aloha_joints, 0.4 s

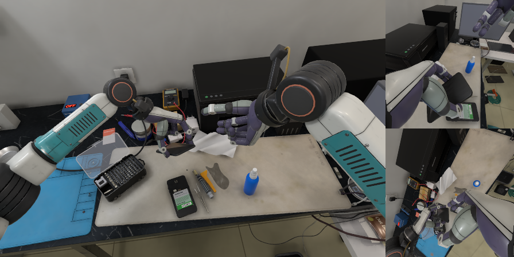R joints 83 81 -48 114 105 -79 135, 500 -287 331, 40 85 -34, 21 -45 -87, 69, tips 15 6 122, 24 89 123, 6 89 123, -8 31 79, -18 32 70. L joints 87 -1 -67 56 99 -77 10, 548 -192 189, -57 -17 -80, -53 83 20, 65, tips 14 -6 122, 24 -85 123, 6 -86 123, -8 -29 64, -17 -31 56. Torso joints 296. Camera 155 -217 687, 68 -3 -74, -11 -99 -5
[1.526, -0.011, -1.165, 0.978, 1.733, -1.337, 0.169, 0.70, 0.014, -0.006, 0.122, 0.024, -0.085, 0.123, 0.006, -0.086, 0.123, -0.008, -0.029, 0.064, -0.017, -0.031, 0.056, 1.441, 1.421, -0.844, 1.985, 1.834, -1.371, 2.363, 0.74, 0.015, 0.006, 0.122, 0.024, 0.089, 0.123, 0.006, 0.089, 0.123, -0.008, 0.031, 0.079, -0.018, 0.032, 0.070, 0.296]

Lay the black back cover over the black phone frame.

[1.536, 0.027, -1.243, 1.132, 1.641, -1.246, 0.050, 0.54, 0.015, -0.022, 0.120, 0.023, -0.075, 0.123, 0.006, -0.076, 0.122, -0.008, -0.029, 0.063, -0.017, -0.031, 0.057, 1.445, 1.436, -0.834, 1.963, 1.854, -1.389, 2.332, 0.74, 0.015, 0.006, 0.122, 0.024, 0.089, 0.122, 0.006, 0.089, 0.123, -0.009, 0.031, 0.077, -0.018, 0.033, 0.071, 0.296]
